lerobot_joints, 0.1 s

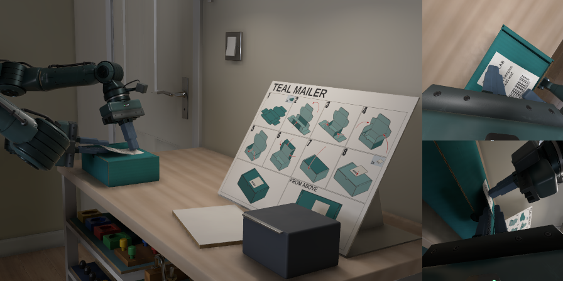R joints 49 12 -94 99 -33 -101 7, 496 -16 934, 97 -19 -14, 13 -3 99, 9. L joints 67 12 -67 67 71 -73 -23, 578 -18 930, 15 -40 -90, -94 -34 -1, 0. Torso joints 431. Base. Camera 43 -1301 1204, 51 84 -18, 86 -52 1
{"right_j1.pos": 49.1, "right_j2.pos": 12.0, "right_j3.pos": -94.4, "right_j4.pos": 98.7, "right_j5.pos": -32.6, "right_j6.pos": -100.7, "right_j7.pos": 7.3, "right_grip.pos": 8, "left_j1.pos": 66.9, "left_j2.pos": 12.3, "left_j3.pos": -66.8, "left_j4.pos": 67.1, "left_j5.pos": 71.1, "left_j6.pos": -72.9, "left_j7.pos": -22.7, "left_grip.pos": 0, "t1.pos": 431.4, "forward.pos": 0.0, "left.pos": 0.0, "turn_left.pos": 0.0}

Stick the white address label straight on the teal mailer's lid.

{"right_j1.pos": 48.9, "right_j2.pos": 12.2, "right_j3.pos": -94.4, "right_j4.pos": 99.9, "right_j5.pos": -32.9, "right_j6.pos": -101.4, "right_j7.pos": 7.1, "right_grip.pos": 13, "left_j1.pos": 66.4, "left_j2.pos": 11.8, "left_j3.pos": -67.1, "left_j4.pos": 65.9, "left_j5.pos": 70.9, "left_j6.pos": -72.4, "left_j7.pos": -23.3, "left_grip.pos": 0, "t1.pos": 430.9, "forward.pos": -0.1, "left.pos": 0.0, "turn_left.pos": 0.0}
